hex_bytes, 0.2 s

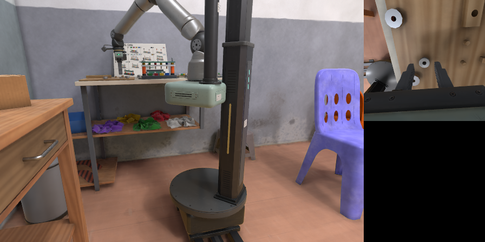R -394 29 1332, 1 100 0, -24 0 97, 39. Base. Camera 876, 0 26 97, 100 1 0

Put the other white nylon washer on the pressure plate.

8017FF84F800800800A55800800800
